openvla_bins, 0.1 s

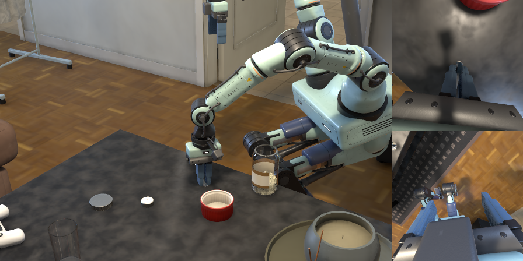R 71 -324 1906, 2 88 47, -26 -45 85, 94. L 23 146 1660, 2 88 47, -96 14 -23, 11. Camera 931, -2 -88 -47

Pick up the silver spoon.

128 128 128 128 128 128 255 132 116 118 121 128 126 1
